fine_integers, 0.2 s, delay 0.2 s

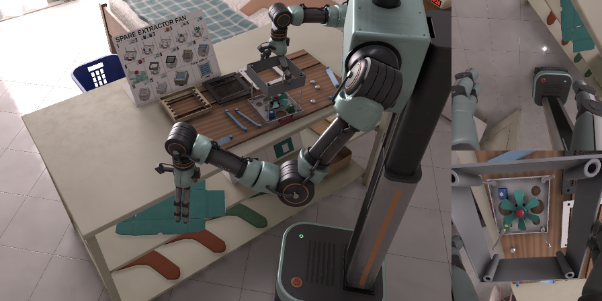R 342 -358 190, 1 0 -100, 61 -79 0, 126, tips 0 -93 133, 12 89 137, -12 89 137. L 512 317 193, 0 0 -100, 0 -100 0, 126, tips 0 75 145, 12 -74 147, -12 -74 147. Base. Camera 221 1083 1214, 16 -68 -71, -98 -20 -2
34173,-35836,19001,29740,10118,101,12610,0,-9257,13336,1151,8896,13682,-1151,8904,13660,51153,31741,19296,-31413,2,30,12610,0,7514,14544,1152,-7408,14654,-1152,-7408,14653,0,0,0

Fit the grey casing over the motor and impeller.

33253,-34492,17474,29795,10075,10,12610,0,-8058,14035,1151,8149,14084,-1151,8115,14085,51172,31754,19281,-31417,5,27,12610,0,7516,14543,1151,-7410,14652,-1152,-7410,14652,8,0,2
